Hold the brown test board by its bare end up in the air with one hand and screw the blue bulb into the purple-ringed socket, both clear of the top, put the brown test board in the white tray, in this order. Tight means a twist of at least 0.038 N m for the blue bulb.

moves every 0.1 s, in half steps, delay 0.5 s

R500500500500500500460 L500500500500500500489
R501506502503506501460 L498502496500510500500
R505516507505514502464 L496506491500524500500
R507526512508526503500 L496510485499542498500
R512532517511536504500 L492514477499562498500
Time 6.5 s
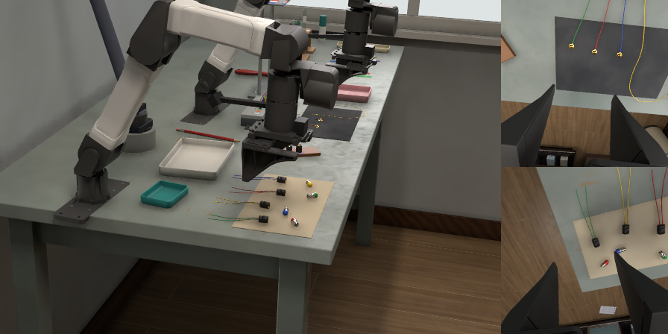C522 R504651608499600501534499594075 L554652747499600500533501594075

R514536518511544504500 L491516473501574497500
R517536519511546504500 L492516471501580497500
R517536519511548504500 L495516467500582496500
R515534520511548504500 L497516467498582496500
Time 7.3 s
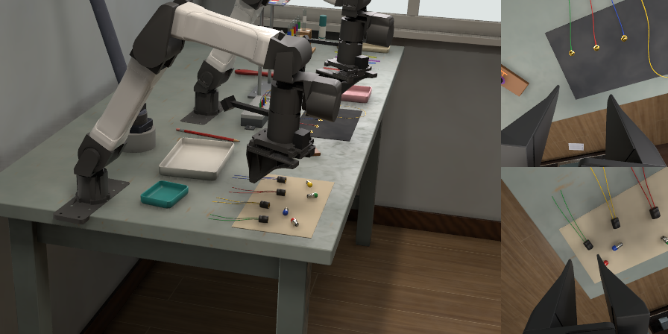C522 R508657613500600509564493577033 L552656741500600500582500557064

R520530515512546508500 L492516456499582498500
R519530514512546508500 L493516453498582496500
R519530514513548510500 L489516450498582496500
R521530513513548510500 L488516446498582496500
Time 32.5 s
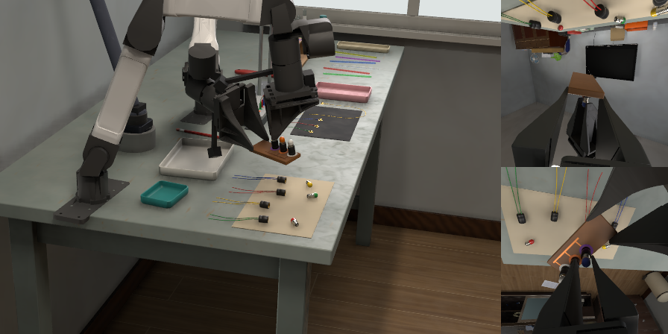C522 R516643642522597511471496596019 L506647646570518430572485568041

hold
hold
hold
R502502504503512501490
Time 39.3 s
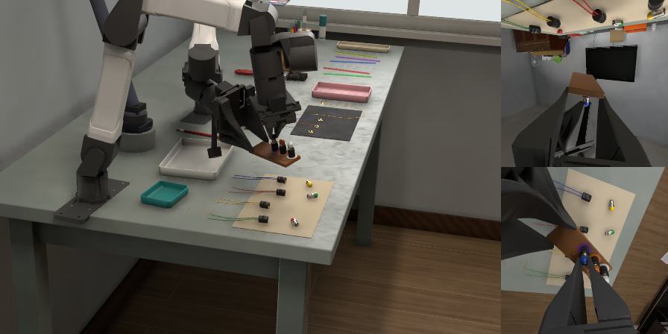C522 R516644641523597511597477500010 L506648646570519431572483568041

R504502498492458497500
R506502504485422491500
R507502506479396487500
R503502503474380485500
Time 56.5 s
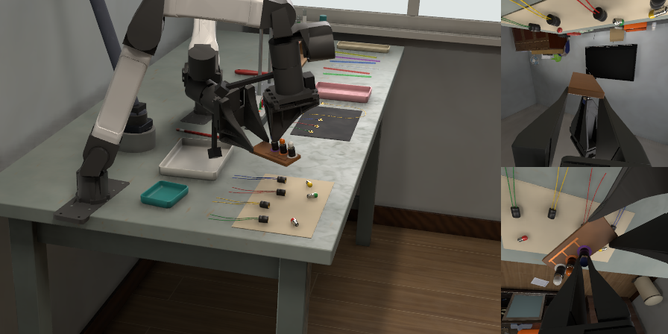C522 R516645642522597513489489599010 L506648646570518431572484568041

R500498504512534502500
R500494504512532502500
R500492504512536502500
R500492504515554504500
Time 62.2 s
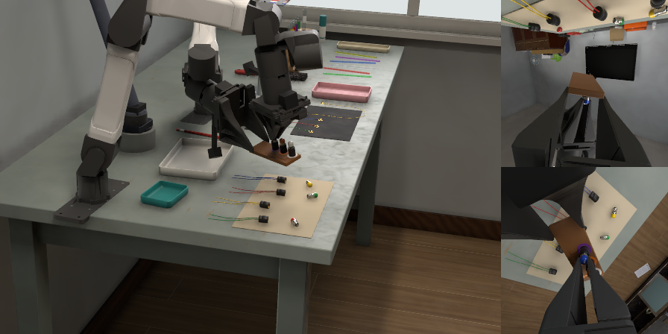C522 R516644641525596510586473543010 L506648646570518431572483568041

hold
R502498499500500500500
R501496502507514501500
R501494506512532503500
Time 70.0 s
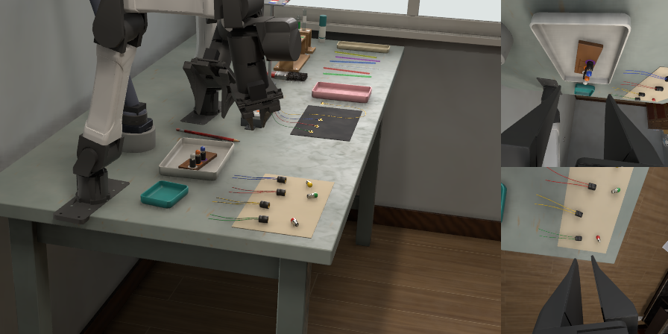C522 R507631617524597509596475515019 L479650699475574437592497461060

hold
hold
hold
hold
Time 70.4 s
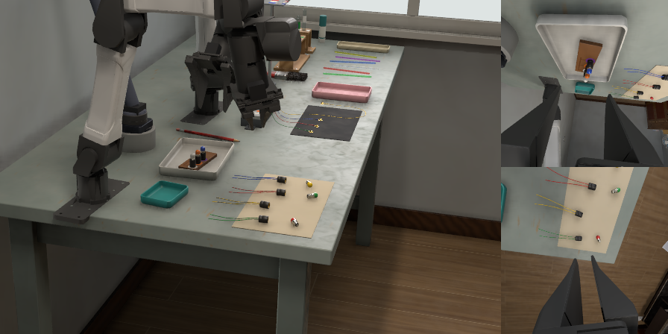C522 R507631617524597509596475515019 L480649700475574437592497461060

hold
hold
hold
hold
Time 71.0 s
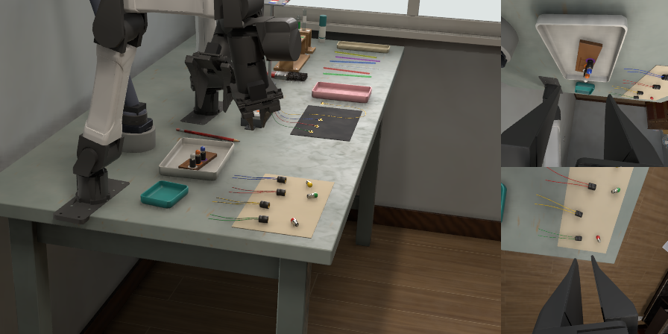C522 R507631617524597509596475515019 L480649700475574437592497461060

hold
hold
hold
hold
hold
hold
hold
hold
hold
hold
hold
hold
hold
hold
hold
hold
hold
hold
hold
hold
hold
hold
hold
hold
hold
hold
hold
hold
hold
hold
hold
hold
hold
hold
hold
hold
hold
hold
hold
hold
hold
hold
hold
hold
hold
hold
hold
hold
hold
hold
hold
hold
hold
hold
hold
hold
hold
hold
hold
hold
R500500500
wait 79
done
